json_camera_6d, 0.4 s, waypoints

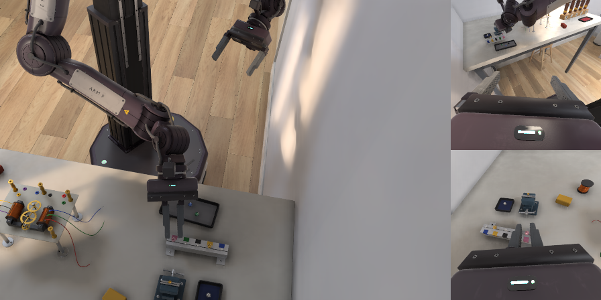R -116 185 893, 3 100 -2, -99 3 -16, 17. L 21 -246 1124, -53 84 -13, -80 -45 41, 110. Camera 888, 11 -61 -78
{"right": {"position": [-0.116, 0.185, 0.893], "rotation": [0.155, -0.028, -0.988, -0.987, 0.030, -0.156], "gripper": 0.017}, "left": {"position": [0.021, -0.246, 1.124], "rotation": [-0.282, -0.318, -0.905, -0.798, -0.446, 0.405], "gripper": 0.110}}

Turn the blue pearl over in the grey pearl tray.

{"right": {"position": [-0.105, 0.152, 0.902], "rotation": [0.059, 0.210, -0.976, -0.998, 0.013, -0.058], "gripper": 0.017}, "left": {"position": [0.021, -0.246, 1.124], "rotation": [-0.283, -0.318, -0.905, -0.798, -0.445, 0.406], "gripper": 0.110}}
